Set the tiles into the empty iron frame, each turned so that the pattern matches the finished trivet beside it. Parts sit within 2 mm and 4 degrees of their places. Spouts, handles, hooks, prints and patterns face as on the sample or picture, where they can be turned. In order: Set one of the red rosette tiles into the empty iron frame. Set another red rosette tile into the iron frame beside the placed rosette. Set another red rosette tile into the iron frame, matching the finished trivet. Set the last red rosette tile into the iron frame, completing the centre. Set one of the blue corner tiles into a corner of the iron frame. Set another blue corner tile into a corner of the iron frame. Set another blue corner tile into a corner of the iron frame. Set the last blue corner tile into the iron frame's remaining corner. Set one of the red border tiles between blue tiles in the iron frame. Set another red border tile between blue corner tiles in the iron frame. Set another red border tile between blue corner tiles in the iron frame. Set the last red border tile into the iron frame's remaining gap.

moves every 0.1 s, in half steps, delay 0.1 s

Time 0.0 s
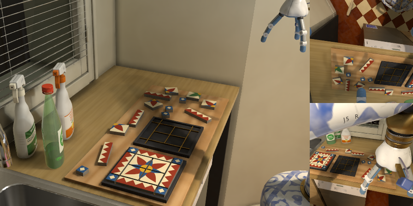C526 R616591568500600499435499424142t500418647i571541647m429541647e632550491

hold
B502499501
B508497503
B517493507
B525490510
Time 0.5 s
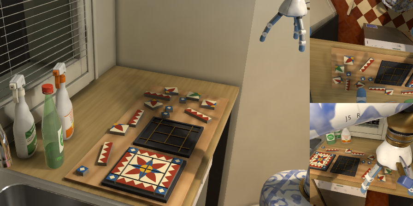C526 R614591570500600499435499424142t500418647i571541647m429541647e630550494

B532487513
B538485515
B542483517
B544483517
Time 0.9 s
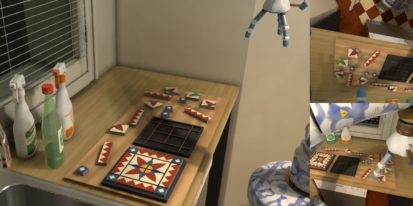C526 R601591584500600499439499421142t500418647i571541647m429541647e621550508

B544482518
B543483517
B541484516
B537486514
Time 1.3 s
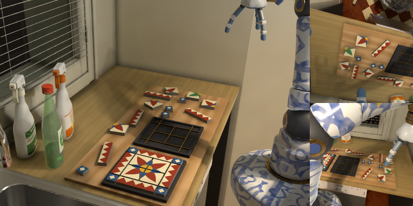C526 R585591599500600499443499418142t500418647i571541647m429541647e609550525

B530488513
B523490510
B515494506
B507497502
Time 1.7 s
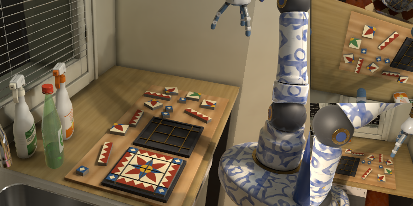C526 R576592608500600499445499416142t500418647i571541647m429541647e602550534

hold
hold
hold
hold
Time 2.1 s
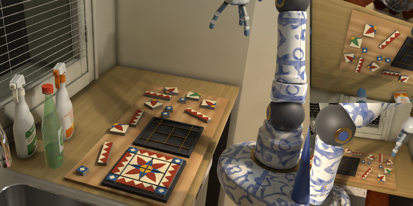C526 R576591608500600499445499416142t500418647i571541647m429541647e602550534

R499510498t500505500i496498500m504498500
R495524497500498500500t500510500i491495500m509495500
R491540495500494500500t500512500i490494500m510494500
R487552493500492500500t500510500i491495500m509495500
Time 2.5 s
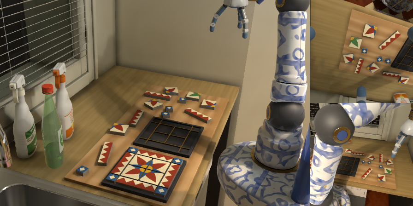C526 R574596607500600499447499415129t500427647i563536647m437536647e602550532

R485562491500492500500t500507500i491495500m509495500
R484570490500492500500t500505500i491495500m509495500
R484574490500492500500t500505500i491495500m509495500
R484574490500492500500t500506500i491495500m509495500
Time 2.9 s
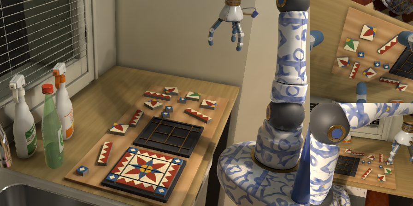C526 R571611605500600499452499412108t500436647i552530647m448530647e601549530

R484572490501492502500t500507500i491494500m509495500
R484572490501492502500t500508500i491494500m509494500
R484572490500492500500t500508500i491495500m509495500
R483574491500492500500t500508500i496498500m504498500
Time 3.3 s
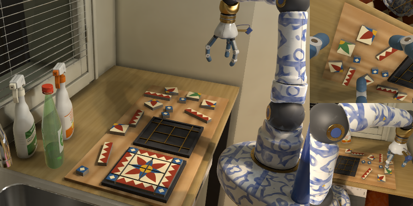C526 R568627603500600499457499410086t500445647i542524647m458524647e601549530

R483574491500492500500t500508500i496498500m504498500
R484572490500492500500t500508500
R484572490501492502500t500501500i494496499m506496499
R484574490501490502500t500513498i480488495m520488495
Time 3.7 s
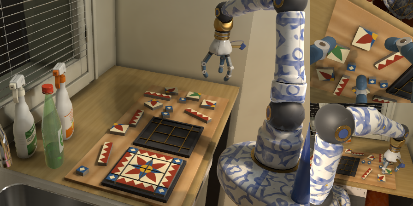C526 R564643601500600499463499407074t500453647i538522647m462522647e600550534

R481574489500490500500t500503499i497498499m503498499
R481572489500492500500t500502500i505503501m495503501
R485564491500494500500
R488554492501494502500
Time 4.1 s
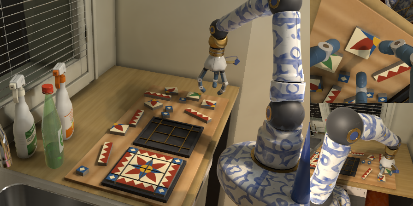C526 R561658598500600498469498405068t500456647i536520647m464521647e598553540

R491540495501494502500
R495528497
R498514497
R499504498500500500500
